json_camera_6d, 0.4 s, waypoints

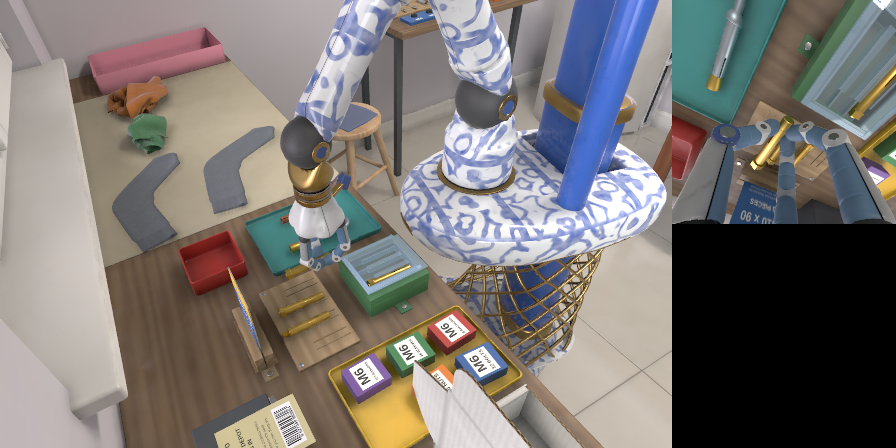R -25 62 835, 7 71 70, 47 59 -65, 6, tips 0 -14 144, 5 8 142, -6 8 142. Base. Camera 675, -8 -74 -66
{"arm": {"position": [-0.025, 0.062, 0.835], "rotation": [0.879, -0.375, 0.295, 0.472, 0.594, -0.651], "gripper": 0.006, "thumb": [0.000, -0.014, 0.144], "index": [0.005, 0.008, 0.142], "middle": [-0.006, 0.008, 0.142]}, "base": [0.000, 0.000, 0.000]}

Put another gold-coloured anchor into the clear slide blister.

{"arm": {"position": [0.092, 0.022, 0.835], "rotation": [0.835, -0.532, 0.142, 0.532, 0.711, -0.461], "gripper": 0.025, "thumb": [0.000, 0.013, 0.125], "index": [-0.021, -0.012, 0.116], "middle": [0.021, -0.012, 0.116]}, "base": [0.000, 0.000, 0.000]}
